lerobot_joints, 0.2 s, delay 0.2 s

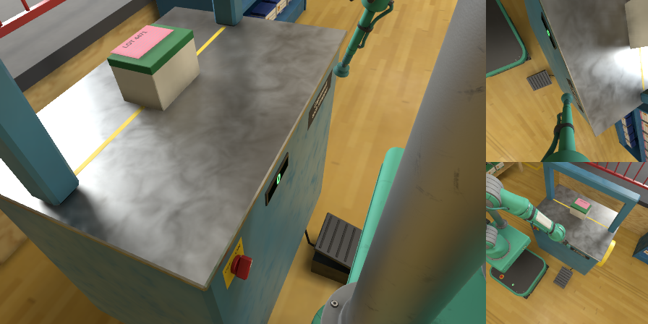R joints -35 4 35 108 17 20 24, 452 319 832, 18 26 -95, 22 93 30, 40. Torso joints 542. Camera -189 199 1247, 59 35 -73, 43 -90 -8
{"j1.pos": -35.1, "j2.pos": 4.2, "j3.pos": 34.8, "j4.pos": 107.6, "j5.pos": 17.1, "j6.pos": 20.2, "j7.pos": 24.1, "grip.pos": 100, "t1.pos": 541.9}

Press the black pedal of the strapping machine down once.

{"j1.pos": -29.3, "j2.pos": 6.4, "j3.pos": 47.9, "j4.pos": 101.1, "j5.pos": 42.5, "j6.pos": 11.6, "j7.pos": 1.4, "grip.pos": 100, "t1.pos": 538.2}
